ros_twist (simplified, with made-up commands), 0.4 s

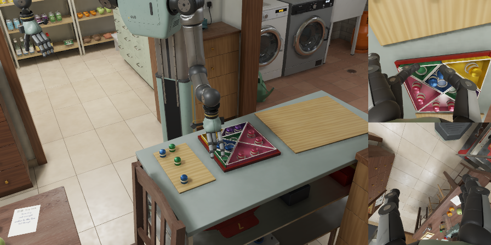R 490 -378 1253, 0 0 -100, 0 100 0, 126, tips 0 -75 145, 23 74 147, 0 74 147, -23 74 147. L 389 494 898, 3 3 -100, -78 -63 -4, 40, tips 0 30 145, 23 -98 133, 0 -28 147, -23 -96 134. Base. Camera 1507 1041 1817, -72 -44 -54, -49 87 -6

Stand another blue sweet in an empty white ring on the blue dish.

right_twist: {linear: {x: 0.001, y: 0.000, z: 0.000}, angular: {x: 0.00, y: 0.00, z: 0.00}}
right_gripper: {position: 0.126}
right_thumb: {thumb_x: 0.000, thumb_y: 0.000, thumb_z: 0.000}
right_index: {index_x: 0.000, index_y: 0.000, index_z: 0.000}
right_middle: {middle_x: 0.000, middle_y: 0.000, middle_z: 0.000}
right_ring: {ring_x: 0.000, ring_y: 0.000, ring_z: 0.000}
left_twist: {linear: {x: 0.254, y: -0.045, z: 0.003}, angular: {x: 0.00, y: 0.00, z: 0.00}}
left_gripper: {position: 0.041}
left_thumb: {thumb_x: 0.000, thumb_y: 0.000, thumb_z: 0.000}
left_index: {index_x: 0.000, index_y: -0.003, index_z: -0.003}
left_middle: {middle_x: 0.000, middle_y: 0.000, middle_z: 0.000}
left_ring: {ring_x: 0.000, ring_y: -0.008, ring_z: -0.008}
cmd_vel: {linear: {x: 0.000, y: 0.000}, angular: {z: 0.000}}
